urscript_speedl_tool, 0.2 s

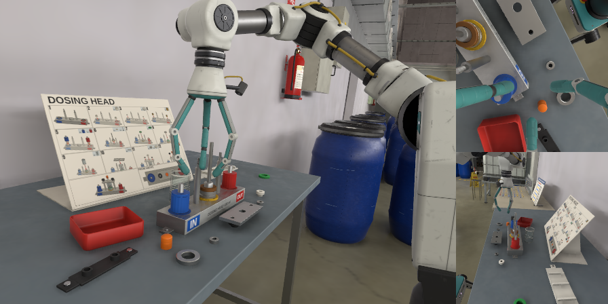R -41 158 616, 0 100 -1, 3 -1 -100, 54, tips 0 -33 200, 29 17 199, -29 16 199. Base. Camera 308, 2 19 98, 100 -9 0

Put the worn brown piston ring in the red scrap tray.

speedl(in_tool([0.021, -0.214, -0.155, 0.00, 0.00, 0.00]), a=5)
rq_move(177)
set_thumb([0.000, 0.000, 0.000])
set_index([0.000, 0.000, 0.000])
set_middle([0.000, 0.000, 0.000])
set_base([0.000, 0.000, 0.00])
